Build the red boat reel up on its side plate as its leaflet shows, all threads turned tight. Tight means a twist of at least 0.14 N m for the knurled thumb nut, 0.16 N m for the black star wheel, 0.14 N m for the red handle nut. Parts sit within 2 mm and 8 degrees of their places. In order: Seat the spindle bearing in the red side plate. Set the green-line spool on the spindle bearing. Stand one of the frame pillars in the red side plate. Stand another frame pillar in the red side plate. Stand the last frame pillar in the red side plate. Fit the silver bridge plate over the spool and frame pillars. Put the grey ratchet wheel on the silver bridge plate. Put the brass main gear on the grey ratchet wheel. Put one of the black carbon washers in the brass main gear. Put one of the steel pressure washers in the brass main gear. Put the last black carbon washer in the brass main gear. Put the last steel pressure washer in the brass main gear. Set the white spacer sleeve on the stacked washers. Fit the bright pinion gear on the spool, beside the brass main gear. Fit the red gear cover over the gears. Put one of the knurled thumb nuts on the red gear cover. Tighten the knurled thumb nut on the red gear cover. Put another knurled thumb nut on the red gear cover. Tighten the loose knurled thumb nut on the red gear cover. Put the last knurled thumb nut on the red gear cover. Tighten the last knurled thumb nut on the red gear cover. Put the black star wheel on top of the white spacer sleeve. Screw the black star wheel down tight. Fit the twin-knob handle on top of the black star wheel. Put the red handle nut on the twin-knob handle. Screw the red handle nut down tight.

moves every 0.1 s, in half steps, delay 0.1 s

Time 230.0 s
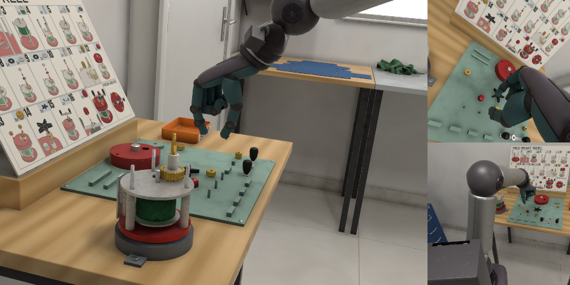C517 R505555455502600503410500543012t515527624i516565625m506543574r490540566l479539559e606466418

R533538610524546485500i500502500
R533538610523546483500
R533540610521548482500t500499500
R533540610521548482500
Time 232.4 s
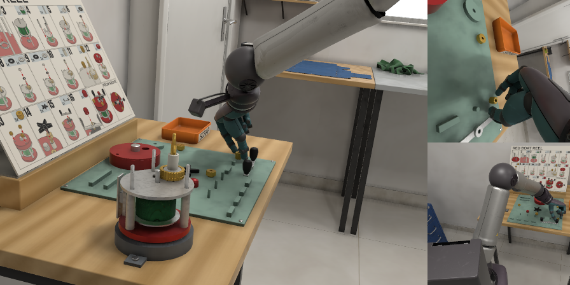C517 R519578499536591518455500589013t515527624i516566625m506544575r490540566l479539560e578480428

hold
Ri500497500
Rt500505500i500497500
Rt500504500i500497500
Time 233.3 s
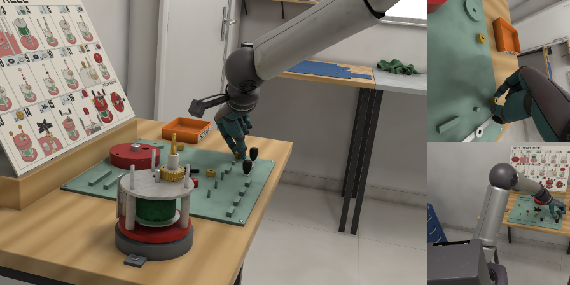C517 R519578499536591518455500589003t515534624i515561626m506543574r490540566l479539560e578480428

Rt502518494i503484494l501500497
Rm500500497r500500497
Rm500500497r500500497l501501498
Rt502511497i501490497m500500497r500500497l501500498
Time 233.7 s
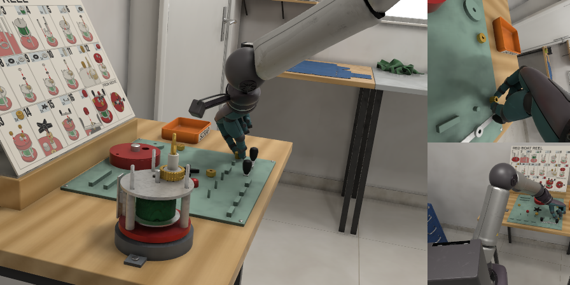C517 R519578499536591518455500589000t515537624i516559625m506544572r490540563l479539557e578480428

Rt503512496i501490496m500500497r500500497l500500498
Rt504514495i502488495m500500497r500500497l500500498
Rt504516494i502486495m500500497l500500498
Rm500500497r500501497l500501498
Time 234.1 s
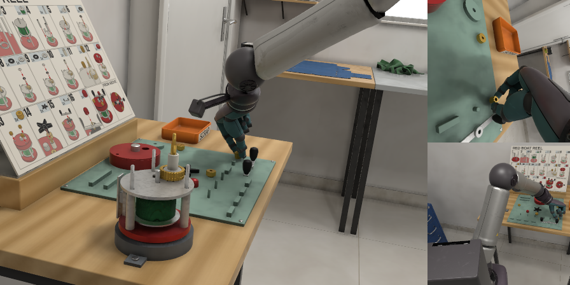C517 R519578500536591518455500589000t514537624i516558624m507544568r490540560l479540554e578480428

Rm500500497l500501498
R501496499m500500497
R500480497
R499462490m500501498r499501499l500501499
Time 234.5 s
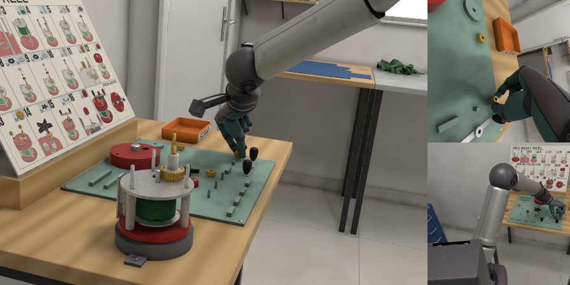C517 R519578499536591518455500589000t514538624i516559625m507544564r490541557l479541552e578480428

R490438470500496500500
R483422446500494500500t501510496
R473412419500492500500r500502499
R473420416500492500500t500497502i500502502m499499512r500499510l501497508
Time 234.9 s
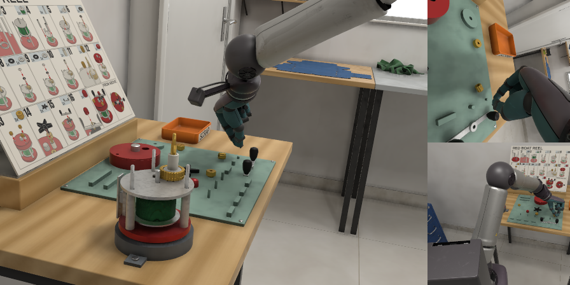C517 R518571496536591519454500589000t515543622i517554623m507545562r490541556l478542551e581477425

R482446439
Rt500498503i500500502
R499488487t500501501i500497500m500500503
Rt500503500i500495500
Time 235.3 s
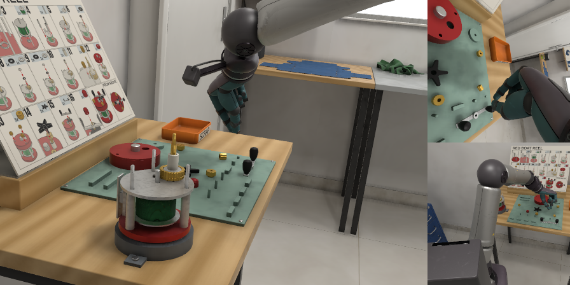C517 R514561486535591520451500587000t515541624i517556625m506544574r490540566l479539559e584473420

Rt501505498i501495498
Rt501512496i502489496m500500497r500500497l500501498
R501500504t501513495i502488495r500500498l500500498
R497506517t501504498i501496498m500500498l500500499
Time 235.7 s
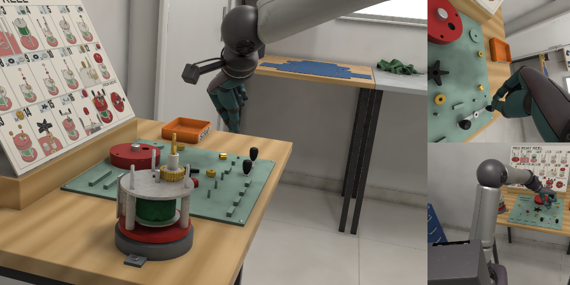C517 R514561485535591520451500587000t515542624i517553625m506543574r490540566l479539559e585473420

R493518532t500491500i499508500m500500501r500500501l500500501
R486540548t500484500i498514500m500500502r500500502l500500502
R484556555i498514501m500500502
R487560549
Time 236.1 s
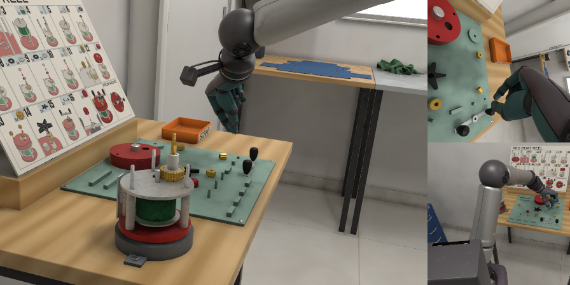C517 R513563489535591520451500587000t515536624i516558625m506544573r490540565l478539559e582475422

R493548538m500500501
R496530521i500501500
R499514510
hold
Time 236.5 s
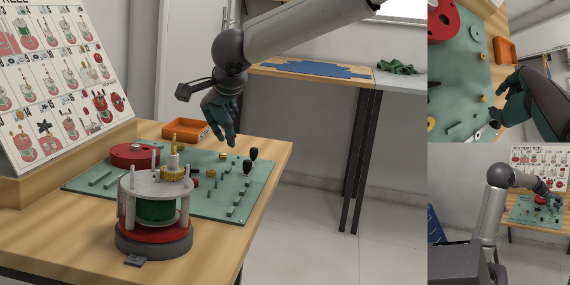C517 R511571496536591520451500587014t515527624i515567626m506544574r490540566l478539559e577479426

hold
hold
R500504497500508500500
R500508497500516500500
R500512494500524500500
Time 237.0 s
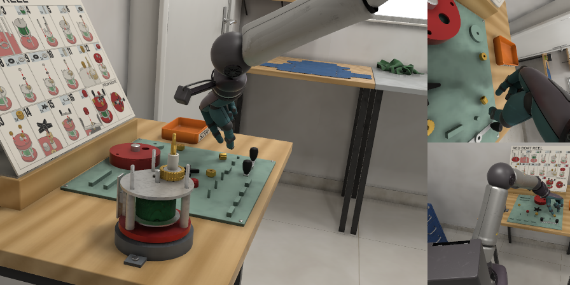C517 R511572496535591520451500587014t515527624i515567626m506544575r490540566l478539559e576480426

R501516496500526500500
R501520496500520500500
R501524496
R501526499
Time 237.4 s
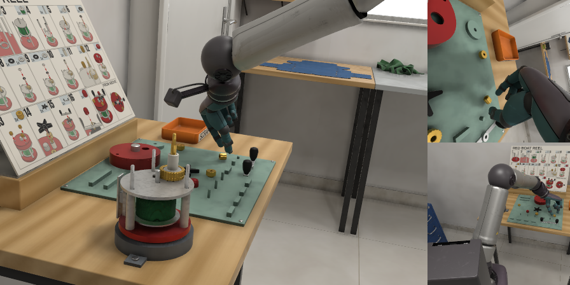C517 R511575496538591515462500593014t515527624i515567626m506544575r490540566l478539559e572482426

R501520499
R503514500
hold
hold
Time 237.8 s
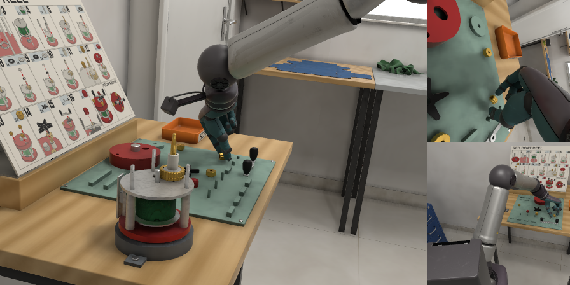C517 R511578495538591515464500593014t515527624i515567626m506544575r490540566l478539559e570484427

Rt500504501i500494500
hold
Rt500504500i500494500
Rt500506500i500494500
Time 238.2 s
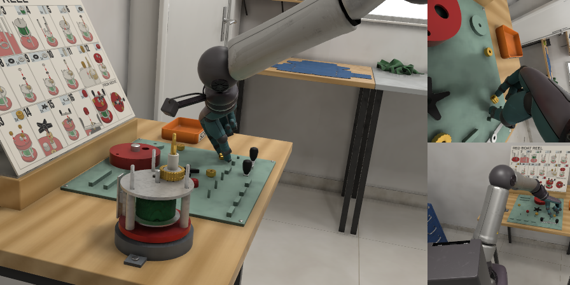C517 R511579495538591515464500593010t515529625i515563626m506544574r490540566l478539559e570484427

Rt500506500i501494500
Ri501494500
Rt501503499i501495499
Rt501509497i502489496m500500498r500500498l501500499
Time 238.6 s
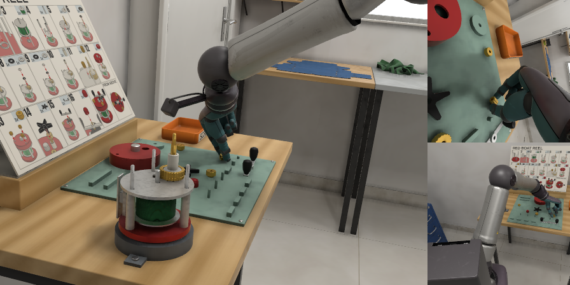C517 R511579495538591515464500593003t515533625i516559627m506544574r490540566l478539559e570484427

Rt502516494i503483493m500500497r500500497l501500497
Rt502518493i503482492m500500497
Rt502519493i503482493m500500497r500500497
Rt502518494m500500497r500500497l501501497
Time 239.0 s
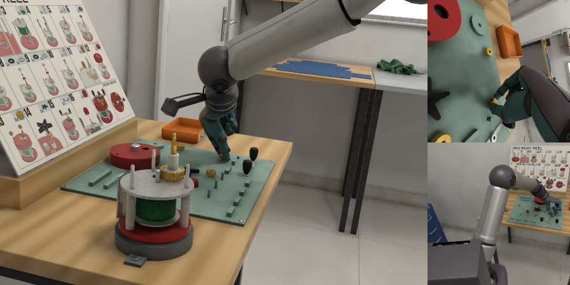C517 R511579495538591515464500593001t515534624i516556626m506544572r490540564l479539557e570484427

R501502499m500500497
Rt504515495m500500497r500500497
Ri501482492m500500497r500501497l500500498
hold
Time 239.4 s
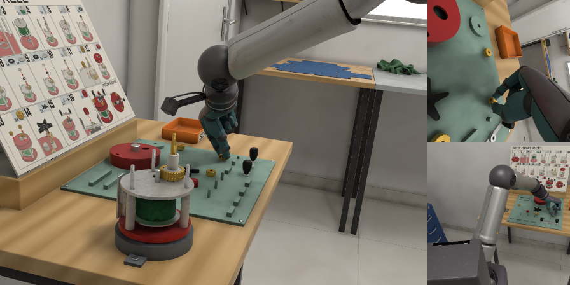C517 R511578495538591515464500593000t513537623i519556626m506544568r490540561l479540554e570484427

Rt506515495m500500497r500501497l500500498
hold
hold
R500486494i501483493m500501498r500501499l500501499
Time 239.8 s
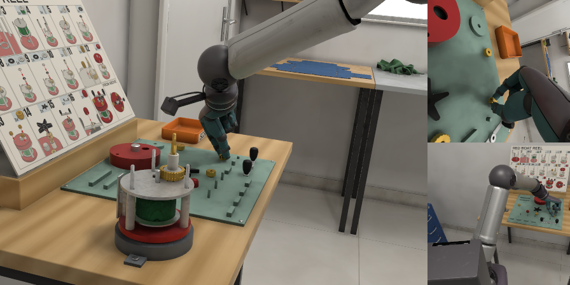C517 R511578495538591515464500593000t514536624i518555626m506544565r490541557l479540552e570484427

R499468487
R492444466500496500500
R485428445500494500500t500506498i501493498r499501500l500501500e530470476
R478412421500490500500t500508497i501492497m500500501
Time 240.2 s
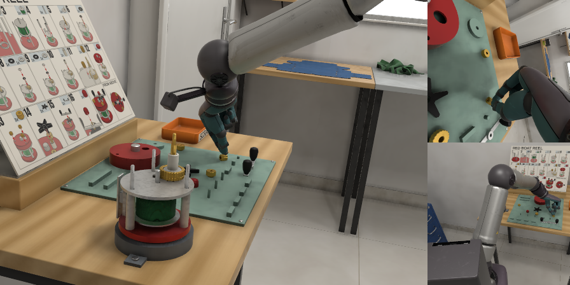C517 R510575494538591515464500593000t516541623i517549624m506545563r490542556l478541551e572483425

R475408407500490500500t499500502i500501502m500499511r500498510l501498509
R479430425500492500500
R487458453t500502501
Rt501503499i501496499m500500503r500500502l500500502
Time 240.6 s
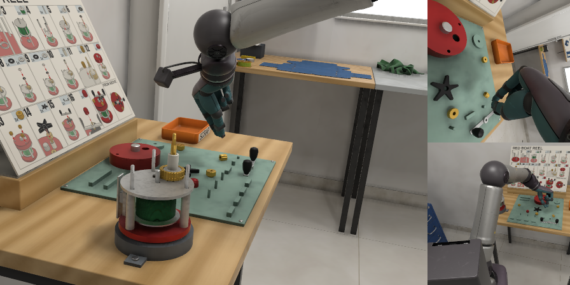C517 R506562482537591517459500591000t514539624i517552626m506543571r490540564l479539558e577477420

Rt501508497i501493497m500500499r500500498l500500498
Rt501506498i500495498m500500497r500500497
R503498500r500500498
R506500509500504500500t501503499i500498499r500500499
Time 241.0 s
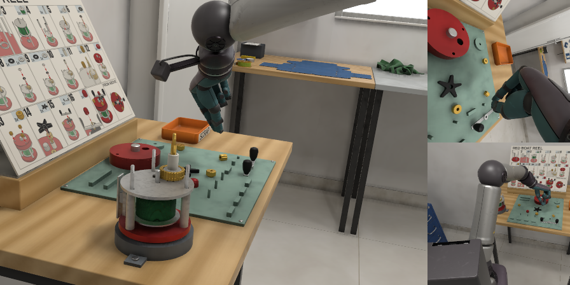C517 R506560479537591517459500591000t514540624i517551625m506544573r490540564l479539558e577477419

R508502523500508500500t501495500i499506501m500500501r500500501l500500501
R515516541500516500500t501488500i499514500m500500503r500500502l500500502
R520536559500524500500t500487500i498515500
R522552568500528500500t500491500
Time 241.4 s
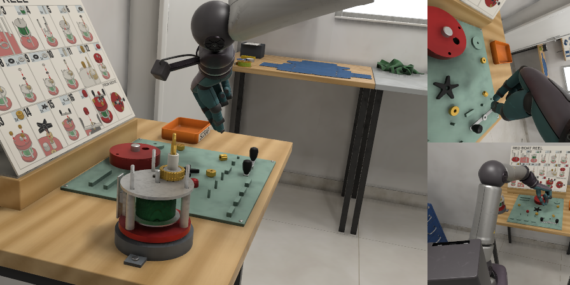C517 R506560482538591516462500592000t515536624i516556626m506544572r490540565l479539559e576477420

R524556569500528500500i499505500r500500501
R520550557500522500500
R517540542501516501500
R511528526501510501500
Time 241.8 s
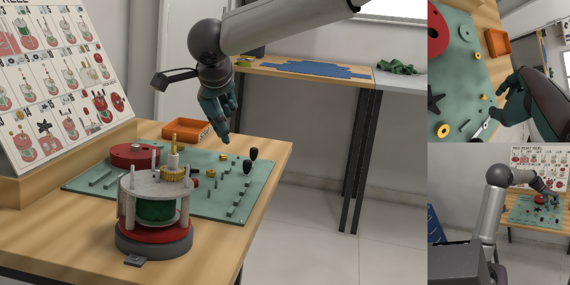C517 R510568492540591510475500597013t515527624i515566625m506544574r490540566l479539560e571483425

hold
hold
hold
hold
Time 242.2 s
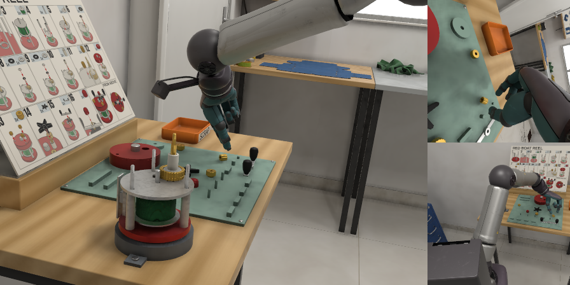C517 R511572495540591508480500598013t515527624i515566625m506544574r490540566l479539560e569485426

R503516500
R503530500
R501538499
R501534499
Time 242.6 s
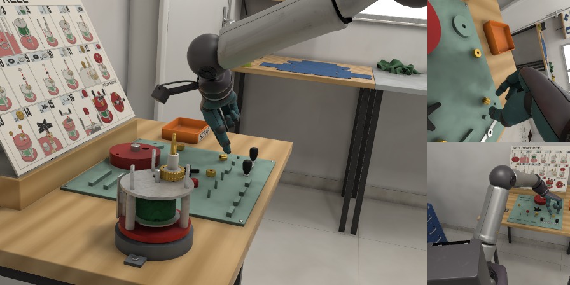C517 R511575495540591509480500598013t515527624i515566625m506544574r490540566l479539560e569485426

R501524499
R501512499499500501500
hold
Rt500505500i501495500
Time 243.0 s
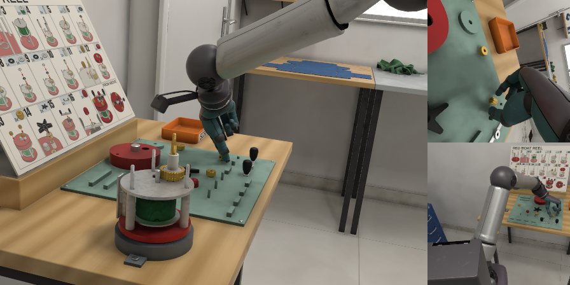C517 R511578495540591508480500598013t515527624i515566625m506544574r490540566l479539560e567487427

hold
Ri500495500
Rt500504500i500495500
Rt500504500i500495500
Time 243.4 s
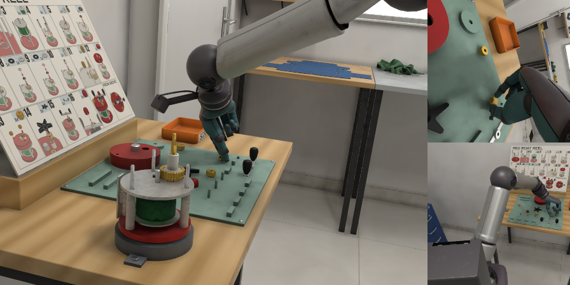C517 R511579495539592508480500598006t515532624i516561626m506544574r490540566l479539560e567487427

Ri501495500
Rt500501500i500498500
Rt500507498i501492497m500500499r500500499l500500499
Rt501513495i502486494m500500497r500500497l501500497
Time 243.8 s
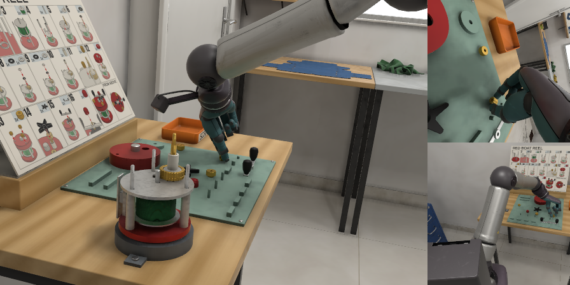C517 R511578495539592508480500598003t515533625i516559626m506544574r490540566l479539560e567487427

Rt502517494i503483493
Ri502486494m500500497r500500497
Rt503515495i502486495m500500497r500500497l501500497
Rm500500497
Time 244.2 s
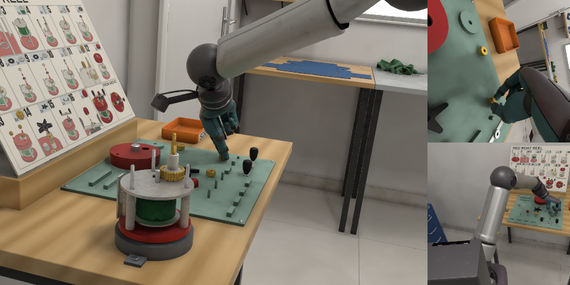C517 R511578495539592508480500598000t514536623i516555624m506544571r490540563l479539557e567487427

Rm500500497r500500497
Rm500500497r500500497l500500498
R503502500
Rt504515495m500500497r500501497l500501498
hold
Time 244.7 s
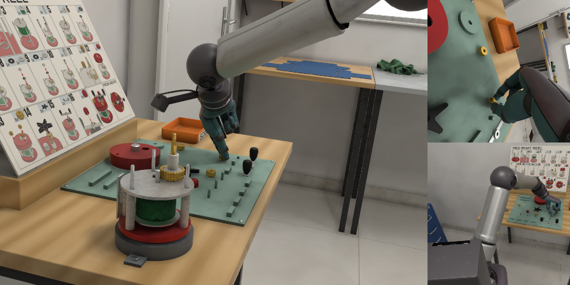C517 R511578495539592508480500598000t514536624i516555625m506544567r491540559l479539553e567487427

hold
R501486496m500501497r499501499l500501499
R499468487500498500500
R492444469500496500500e521476485
R486428446500492500500t500504499i501495498m500500501r500502499l500501500e528468475
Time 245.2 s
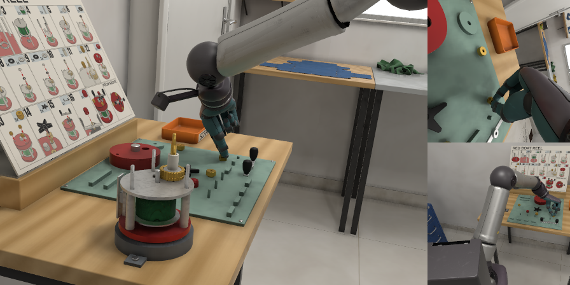C517 R511577495539592508480500598000t516542622i517550623m506545563r490541557l479541551e568486427

R482414425500488500500t500506498i501493497r500501500e536462465
R478410409500484500500t499498502i499502502m500498512r500499510l500498508
R482430425t500499502i500501502r500498510
Rt500500501i500499501
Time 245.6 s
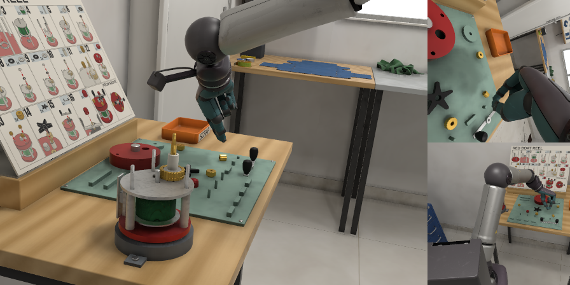C517 R508565485539592510474500597000t515540623i517552624m507544566r490541558l478541553e573481422

Rt500503501
R500494494t501504499i501495499
Rt502511496i502488496m500500497r500500497l501500498
R503498500t502516493i503482493r500500498
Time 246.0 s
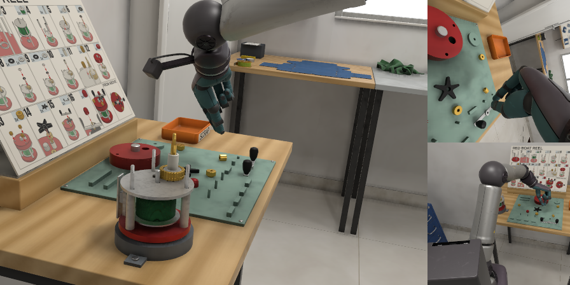C517 R506560479539592511471500596000t515540625i517552626m506543574r490540566l478539559e574478419

R504500510500502500500t502512495i502488495r500500498
R507502521500504500500t501500499i500502499m500500501r500500501l500500501
R513516541500506500500t501488500i498515501m500500502r500500502
R517536557500510500500t500485500i498517500m500500503l500500502
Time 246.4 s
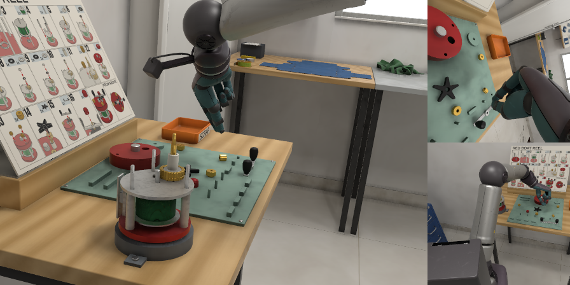C517 R507560480539592511472500596000t515541624i517551625m506543572r490540564l479539558e574479419

R521550564500510500500
R521556564500510500500
R518550555501508499500t500498500i499502500
R514540540501506499500
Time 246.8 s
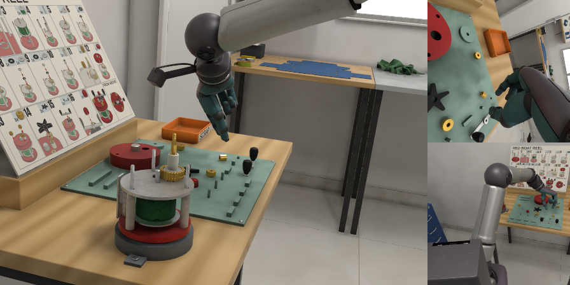C517 R509566489540591509477501597014t515526624i516567625m506543575r490540566l479539559e571482423

R508526525501504501500
R507514513
hold
hold
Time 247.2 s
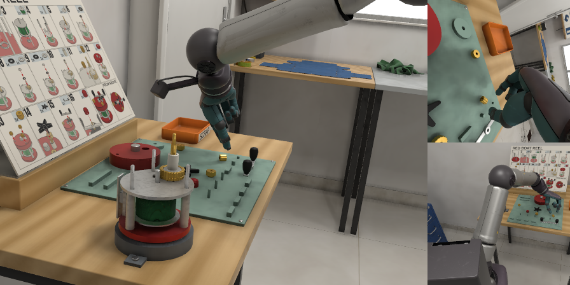C517 R511572494540591508479500598015t515526624i515568625m507543575r490540566l479539559e569485426

hold
R501516499t500501500
R501530499
R503538497
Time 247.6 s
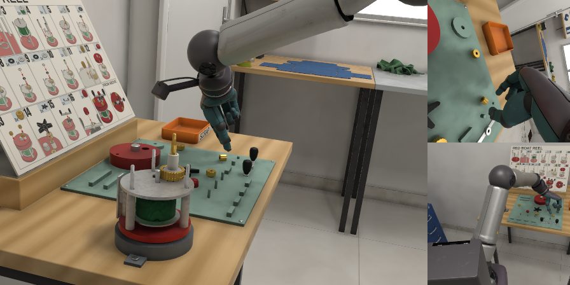C517 R511573495539592508480500598014t515526624i515568625m507543575r490540566l479539559e569485426

R503534497501500499500
R503524497
hold
R501504499
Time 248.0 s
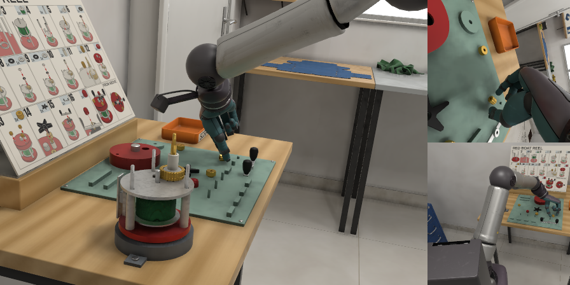C517 R511578494540591509480500598014t515527624i515568625m507543575r490540566l479539559e567486426

Rt500503500i500496500
hold
Ri500496500
Rt500503500i500496500
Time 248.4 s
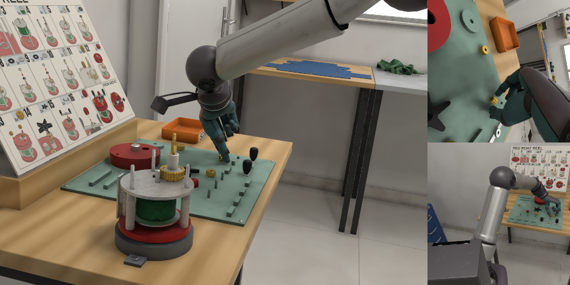C517 R511579494540591509480500598010t515529624i515564625m507543575r490540566l479539559e567487426

Ri501496500
Rt500503500i501495500
Rt500503500i501495500
Ri500496500
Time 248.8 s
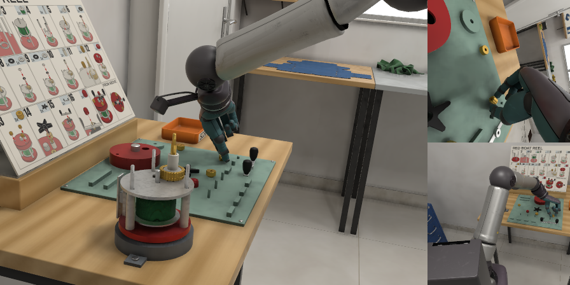C517 R511579494540591509480500598005t515532624i516560626m507543575r490540566l479539559e567487426

Rt500503500i500495500
Rt500502500i500496499
Rt501508498i502490497m500500497r500500498l500500498
Rt501513496i502486494r500500497l501500497
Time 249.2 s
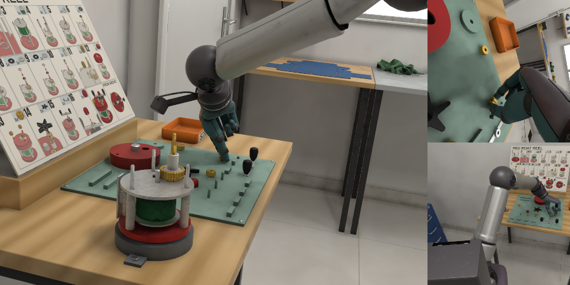C517 R511578494540591509480500598003t515533624i516557626m506543575r490540566l479539559e567487426

Rt501515495i502486494m500500497
Rt502516495i503485494m500500497r500500497l501501497
Rm500500497r500500497
Rt502517494i503484494m500500497l500500498
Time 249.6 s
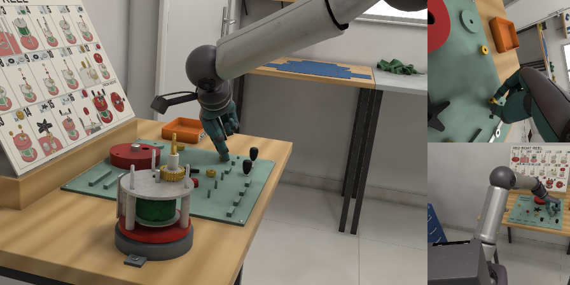C517 R511578494540591509480500598000t515534624i516555625m507544570r490540562l479540556e567487426

Rm500500497r500500497l500500498
Rm500500497l500500498
Rt503515495i502483493m500500497r500501497l500501498
hold
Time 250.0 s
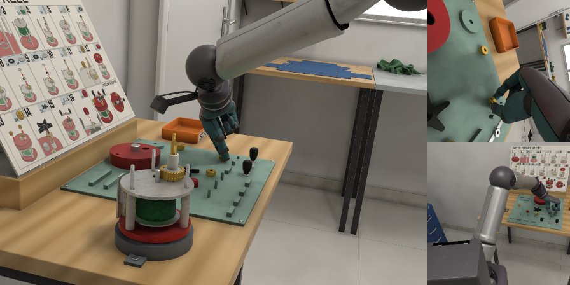C517 R511578494540591509480500598000t514536623i517556626m507544567r490540559l479540553e567487426

Rm500500497r500501498l500501498
R501498499
R501484496
R499466487500498500500t504515495m500501499r499501499l500501499
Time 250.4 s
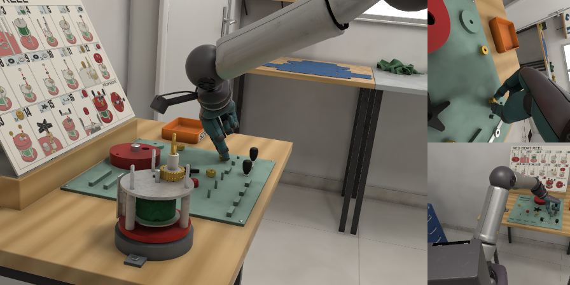C517 R511578494540591509480500598000t514536624i516555625m507544564r490541557l478541551e567487426

R494444469500496500500
R487430448500492500500t501506498i501494497r500502499l500501500e530468476
R481416424500488500500t501507498i501493497m500500501r500501500l500500501
R476410411500484500500t500499502i499502502m500499511r500498510l501497509
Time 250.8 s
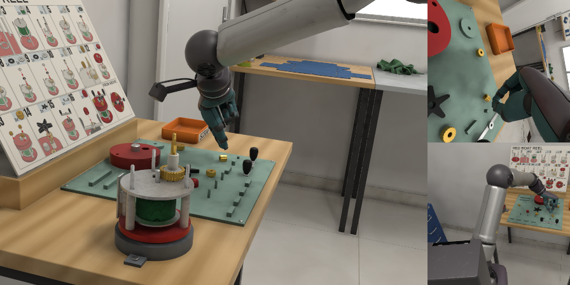C517 R509570489540591510477500597000t514540622i517549623m507545563r490543556l478542551e569484424

R482430428t501500502
R490458453t501501501i500500501
Rt501504500
Rt501506498i501493498
